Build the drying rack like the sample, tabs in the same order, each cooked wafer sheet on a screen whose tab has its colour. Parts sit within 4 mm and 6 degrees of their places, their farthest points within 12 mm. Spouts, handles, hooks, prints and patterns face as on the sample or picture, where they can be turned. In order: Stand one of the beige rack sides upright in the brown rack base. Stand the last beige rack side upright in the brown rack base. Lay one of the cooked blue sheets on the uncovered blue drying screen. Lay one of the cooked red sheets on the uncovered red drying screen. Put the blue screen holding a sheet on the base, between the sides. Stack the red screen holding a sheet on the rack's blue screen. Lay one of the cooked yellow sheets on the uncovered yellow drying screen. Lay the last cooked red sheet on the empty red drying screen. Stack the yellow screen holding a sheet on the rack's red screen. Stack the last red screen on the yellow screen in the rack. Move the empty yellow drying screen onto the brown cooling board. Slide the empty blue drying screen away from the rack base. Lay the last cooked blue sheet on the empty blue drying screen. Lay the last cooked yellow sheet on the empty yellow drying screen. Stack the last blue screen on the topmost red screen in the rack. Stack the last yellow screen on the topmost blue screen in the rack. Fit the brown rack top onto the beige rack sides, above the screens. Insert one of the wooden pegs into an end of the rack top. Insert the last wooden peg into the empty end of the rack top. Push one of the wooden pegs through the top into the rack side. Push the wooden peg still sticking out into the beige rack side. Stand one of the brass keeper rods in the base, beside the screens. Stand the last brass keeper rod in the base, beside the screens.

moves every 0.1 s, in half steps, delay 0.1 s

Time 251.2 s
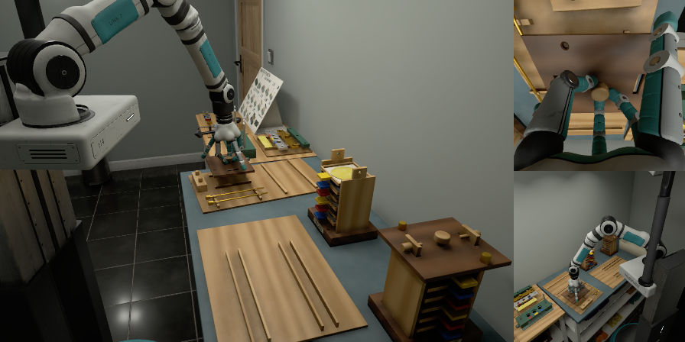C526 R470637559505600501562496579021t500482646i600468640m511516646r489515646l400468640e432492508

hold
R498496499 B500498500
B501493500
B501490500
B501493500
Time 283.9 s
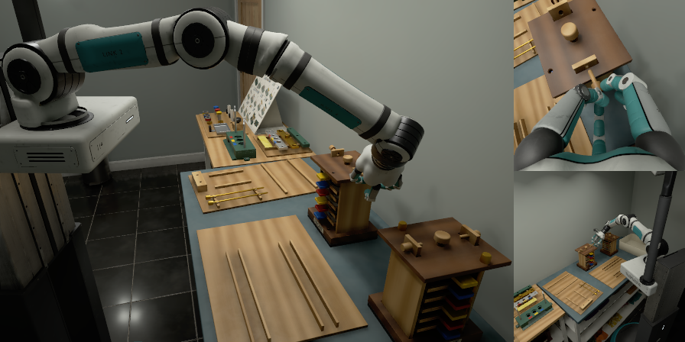C526 R568604453507570571541563434037t500511630i514498643m520528646r479528647l487498643e472515425

R495496507
R495496507
R496498505
hold
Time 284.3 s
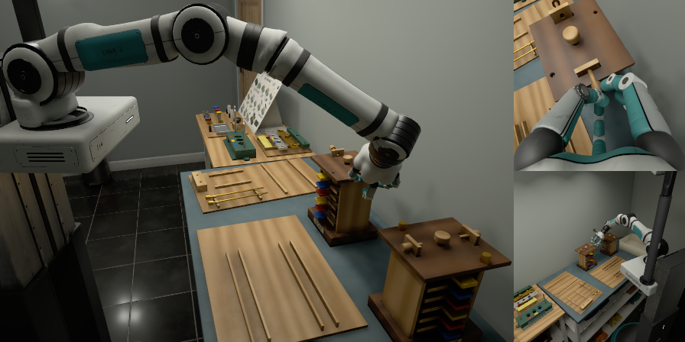C526 R567604455508570571540563434037t500511630i514498643m520528646r479528647l487498643e472514426

hold
hold
R496498505
R495498509
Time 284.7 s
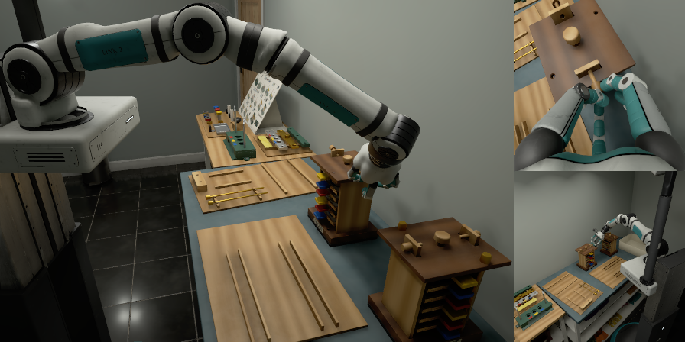C526 R567604456507570571540563434037t500511630i514498643m520528646r479528647l487498643e472514426

R493498512
R494498510
R497498503
R498498495
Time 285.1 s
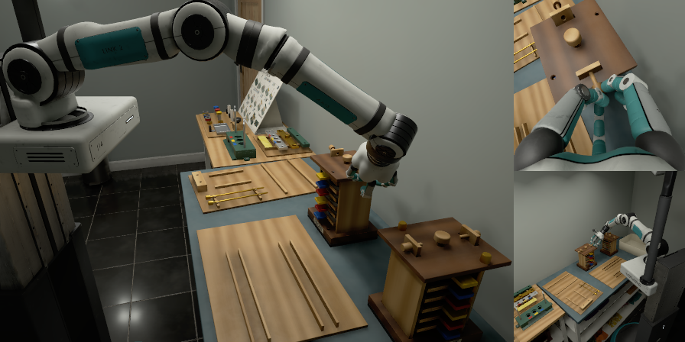C526 R566604457508570571540563434037t500511630i514499642m520528646r479528647l487500642e472513427

R500498489
R501498485
hold
R498498495
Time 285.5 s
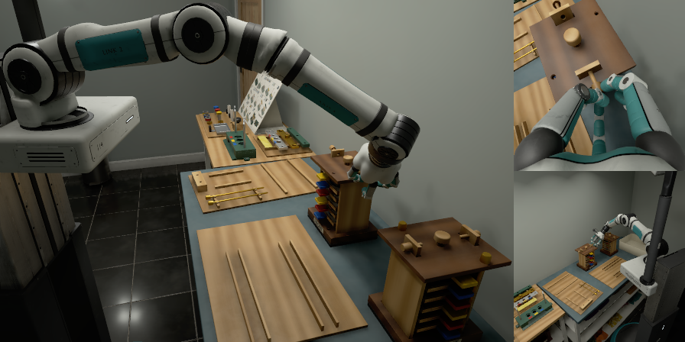C526 R567604456507570571541563434037t500511630i514498643m520528646r479528647l487499643e472514426

hold
hold
Rt500498503i507498500l493498500
Rt500499503
Rt500501500i507498500l493498500
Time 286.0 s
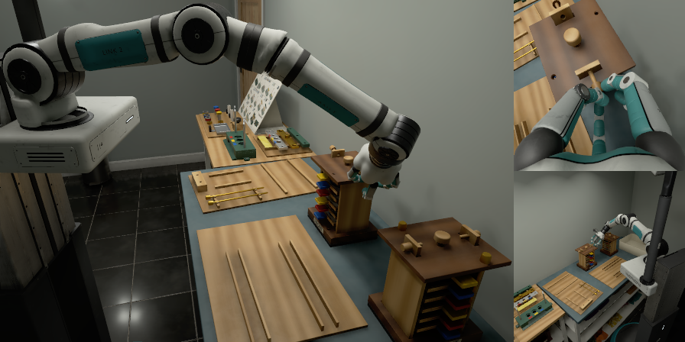C526 R567604455507570571540563434037t500510631i514498643m520528646r479528647l486498643e472514426

Rt500501496i507498499l493498499
Rt500501497i506497500l494497500
Rt500500499i502498502l497497503
Rt500500501i498499502l501498503
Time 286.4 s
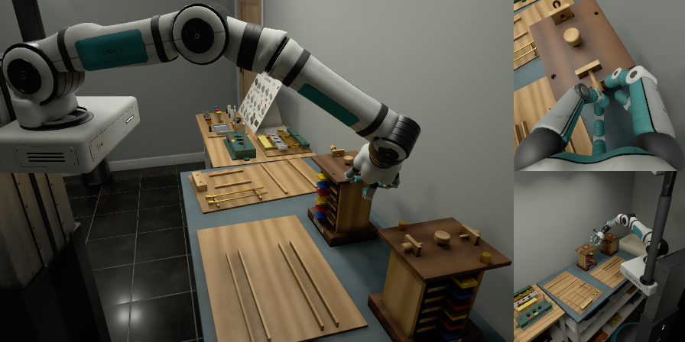C526 R567604455507570571540563434037t500511629i523495642m520528646r479528647l478496642e472514426

Rt500499502i496500502l503499502
Rt500499502i497500502l502500502
Rt500499502i499499502
Rt500499502i500499502
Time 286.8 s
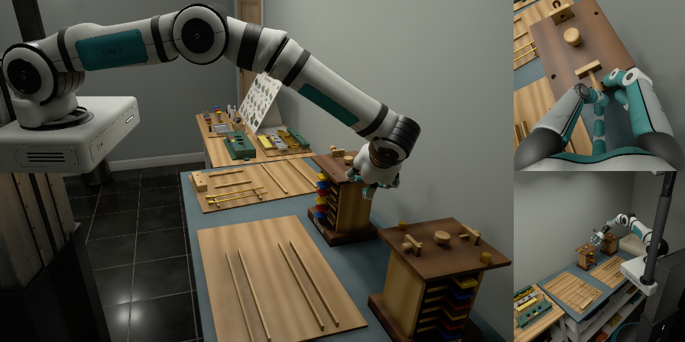C526 R567604455507570571540563434037t500510631i521494645m520528646r479528647l479493645e472514426

hold
R497496497t500501497l500499501
R495484485t500499499
R494470472t500500498
R494464466t500501498
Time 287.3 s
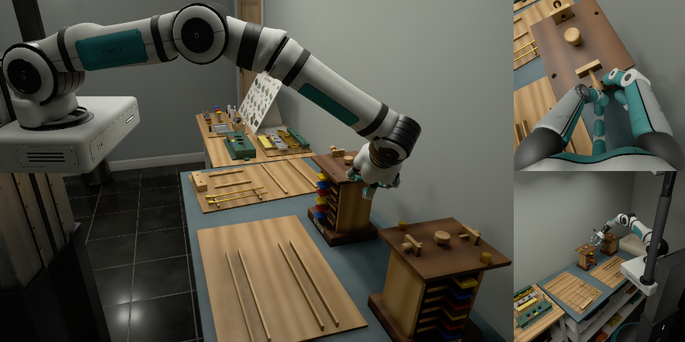C526 R567603454507570571540563434037t500510631i521493647m520528646r479528647l478493647e472513425

R493468467t500501499
R495478481
Rt500500501
Rt500500501
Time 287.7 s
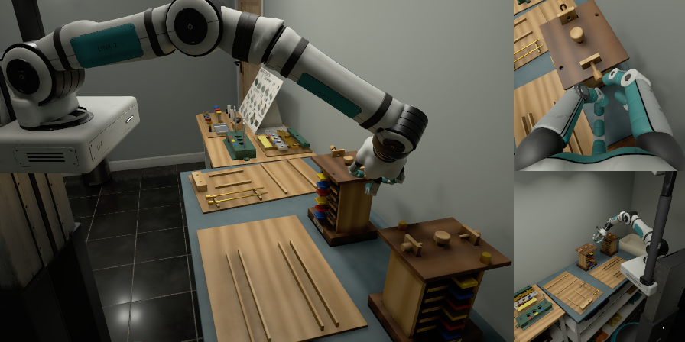C526 R566597448508570571540563434037t500511630i521493647m520528646r479528647l479493647e471510423

Rt500500501
Rt500493507i502499500m497495500r504495500l498500499
Rt500487506
Rm497496500
Rt500488504i501500500l499500500
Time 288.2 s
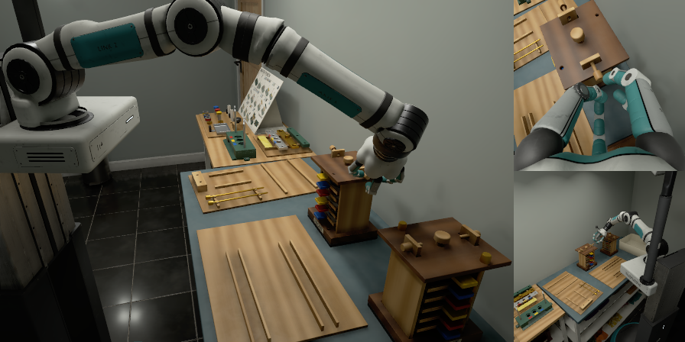C526 R566597448507570571540563434028t500504636i522492647m518525647r482525647l478493646e471510423

Rt500488504
Rt500488503
Rt500488502
Rt500488502
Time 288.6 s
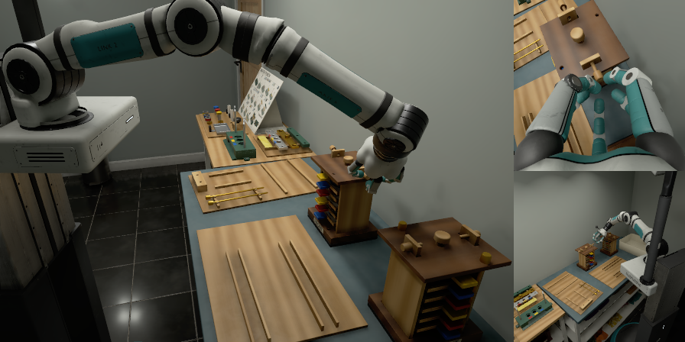C526 R566597448507570571540563434029t500489640i523492647m517523646r483523647l477493646e471510423

Rt500483504
Rt500478505
Rt500478504
Rt500479502
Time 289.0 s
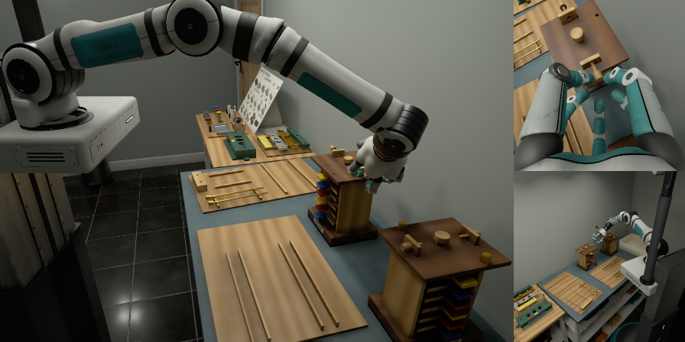C526 R566597448507570571540563434042t500470644i523492647m517523646r483523647l477493646e471510423

hold
R497496503498502499500
R495488519492500505500
R489476545485498511500
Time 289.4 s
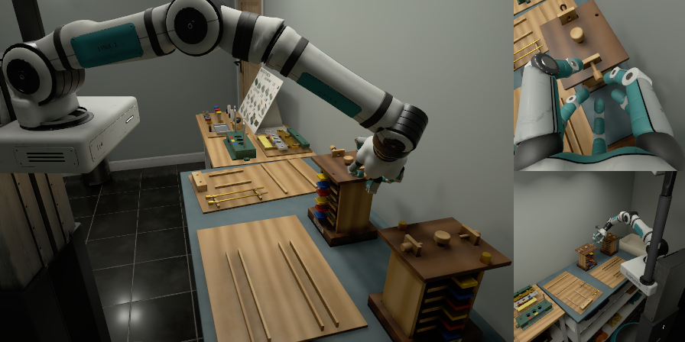C526 R566597448508570571540563433055t500450646i523492647m517523646r483523647l477493646e471509423

R482474581473500520500
R477476609461502524500
R475482627451504522500
R472490633445506515500
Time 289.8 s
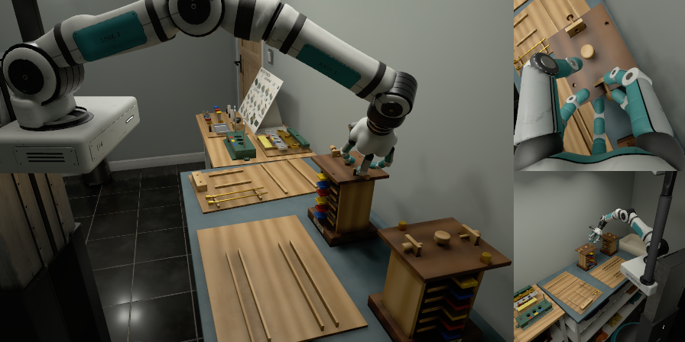C526 R563593464498583556533553422056t500449646i523492647m517523646r483523647l477493646e470502435

R476498630445508503500
R478502618453510495500
R483508588466508493500
R489508556478506491500
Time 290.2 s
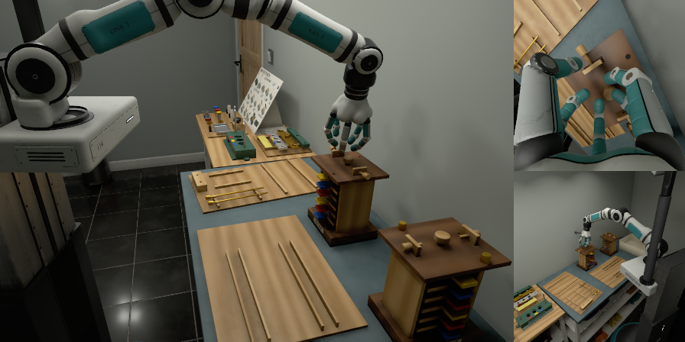C526 R558593491497598520526521406056t500449646i523492647m517523646r483523647l477493646e466496457

R494506526490502494500
hold
hold
hold
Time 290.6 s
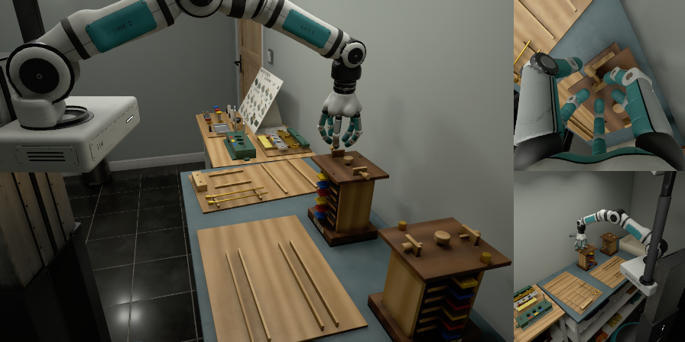C526 R557595498501599510524510403056t500449646i523492647m517523646r483523647l477493646e464496464

R497512497
R495524496
R496530494
R495526496
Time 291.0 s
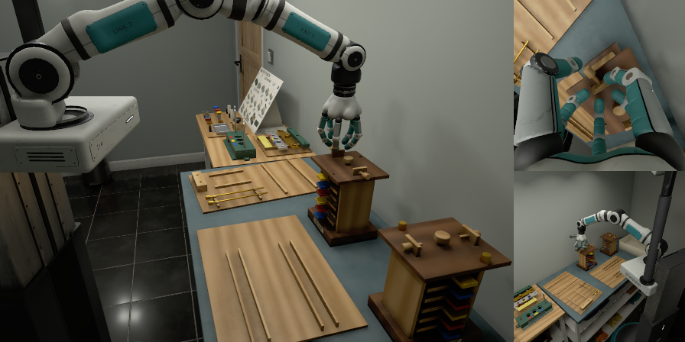C526 R557598498501599510524510403056t500449646i523492647m517523646r483523647l477493646e465498464

R496518500
R496510505
R496508505
R497506503
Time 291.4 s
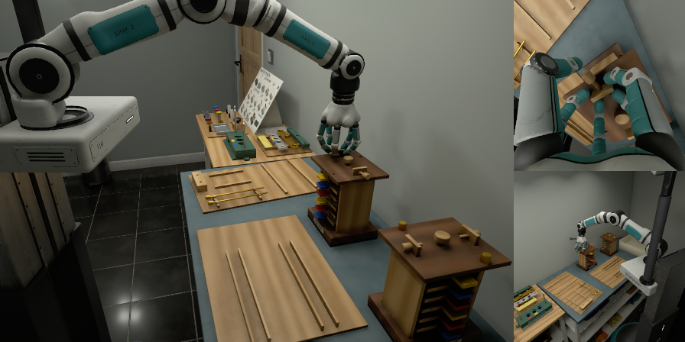C526 R556603498501599510524510403056t500449646i523492647m517523646r483523647l477493646e466500464

R496502500
Rr500501500
hold
Rr498501500
R498500499t500511500m498497500r499500501
Rt500514505
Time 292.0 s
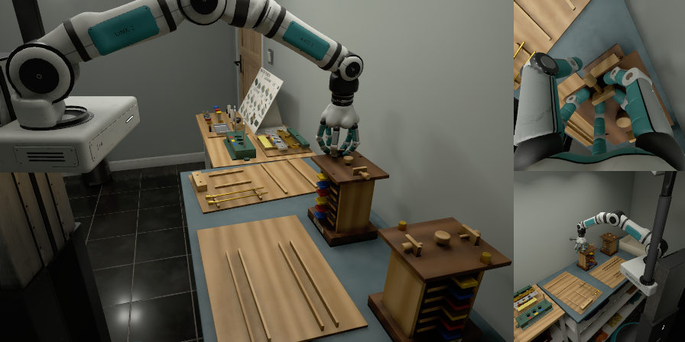C526 R556603499501599510524510403056t500449646i523492647m517523646r484523646l477493646e466500465

Rt500515504m500499500
Rt500519501m497495500r504495501
Rt500525495m496493499r506492500
Rt500526494m494490499r505492501
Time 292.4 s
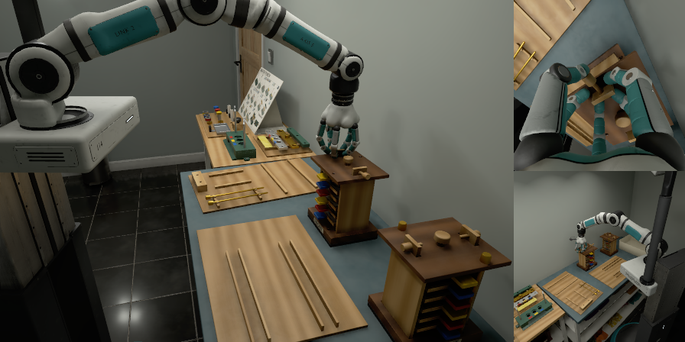C526 R556603499501599510524510403045t500463651i523492647m516522647r484523647l477493646e466500465

Rt500526492m493488496r506490498
Rt500527490m493486493r507487495
Rt500527489m495486493r507485493
Rm497487494r505486493
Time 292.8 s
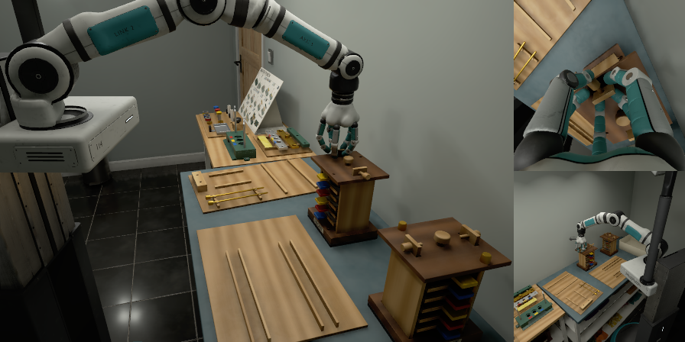C526 R556603499501600510524509403037t500474651i523492647m514522649r485523649l477493646e466500465

Rm499488494r503487494
Rm501489494r502488494
Rr501488494
Rm501489494r501488494
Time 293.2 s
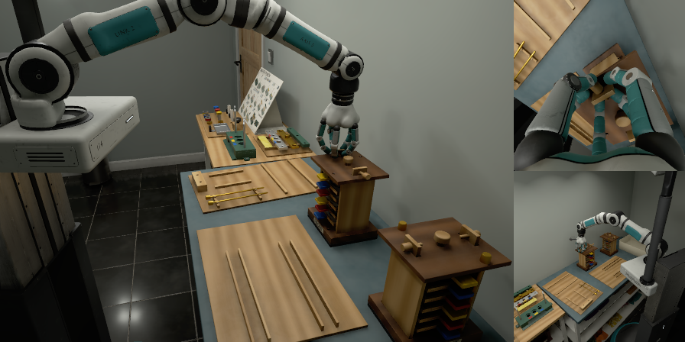C526 R556603499501600510524509403031t500481650i523492647m515520647r486521647l477493646e466501465

R496502500494498498500m500489495r501488494
R495502502481500495500m499489496r501488495
R496502505477500493500m498491498r501490497
R497500501486500497500m498492500r501491499l500500501
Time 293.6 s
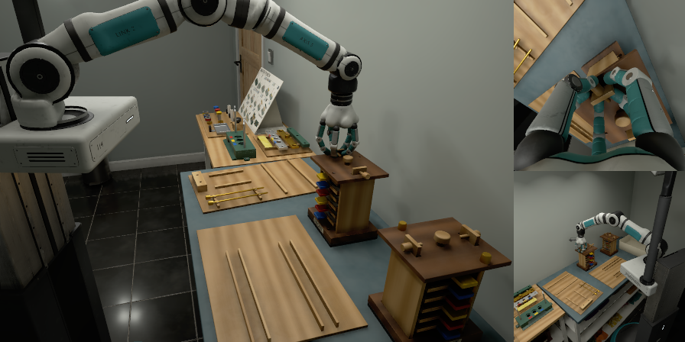C526 R556604499502600504524503403027t500484649i523492647m515519645r486519645l477492646e465501467

Rm497492500r502491500l500500502
Rm497492500
hold
Rt500506496m501502499r499502499l500500499
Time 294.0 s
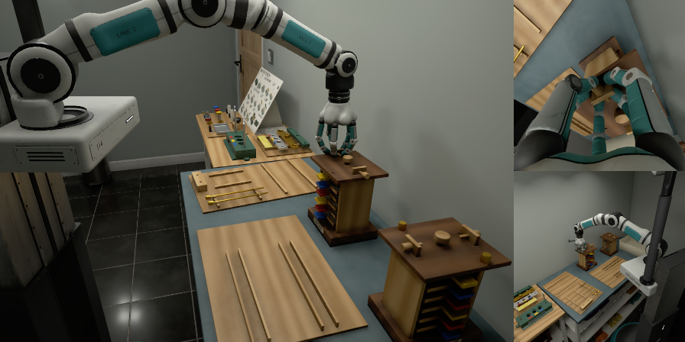C526 R556604499504600497525497403027t500484648i523492647m514519648r485519648l477493647e465502469

R496504499t500487497m503504498r498504499l500500498
R496504499501500498500m505506498r497505498l500500497
Rt500487497m505504499r496504500l499499498
Rt500480499m504502501r495503502l498499500
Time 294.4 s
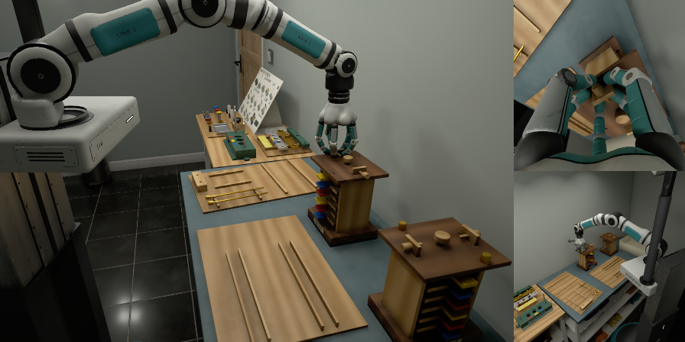C526 R556604499504600497525496403032t500479646i523492647m515522647r485521646l477493646e465502469

Rt500474501m500498502r496500504l499500502
Rt500477502m497496502r498495502
Rm493493501r500492502
Rt500496501m493493501r499492502l501500500
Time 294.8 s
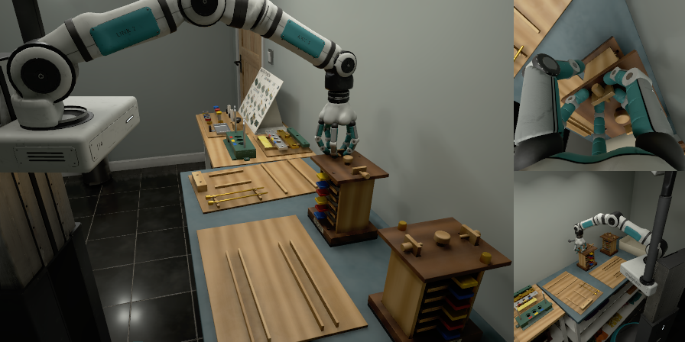C526 R556604500504600497525496403053t500453646i523493647m518524648r484522647l476492646e465501469

Rm491493499
Rm494497499r499498501
Rm501501499r497502499
Rm507507499r495509499
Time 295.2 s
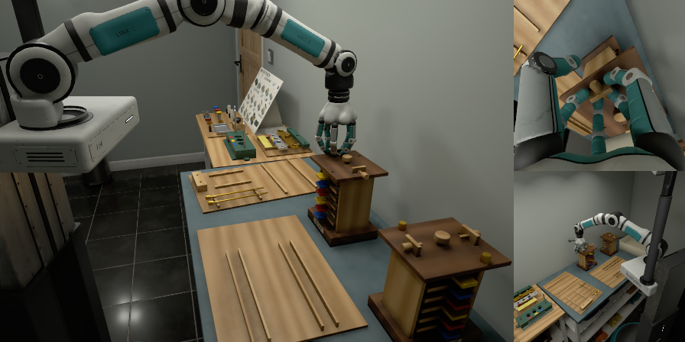C526 R556603499504600497525496403047t500446647i523493647m510516649r485515649l476492647e465501469

Rm508505499r497509499
R497486497m509505499r497510499
R498466495m511506500r497510501
R501452487500480500500t500501500m504503501r499503501
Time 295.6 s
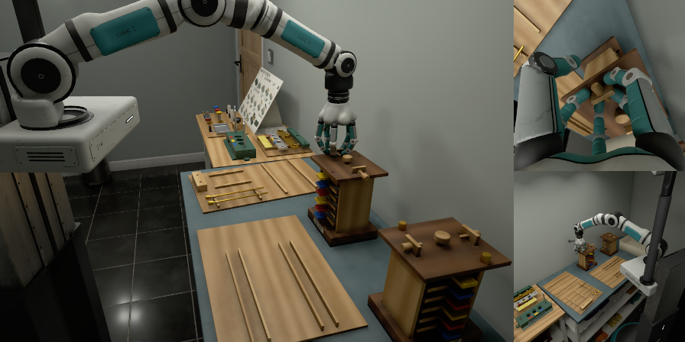C526 R556603500504600497525496403057t500446647i523493647m517521647r483523647l477493646e465501469

R501456481497456501500t500502500m498501501r501498501
R506466474495436502500m495499500r501495500
R507478471495422502500t500502500
R507486466495416502500m498499499
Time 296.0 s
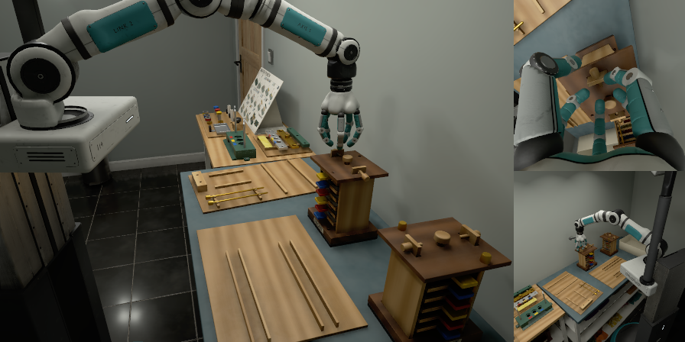C526 R557595496504600496551495414060t500447647i523493647m519524648r483525647l477492646e464497467

R507486466495416502500
R507486466494416504500
R506486468494416504500t500501500
R504490467494416504500
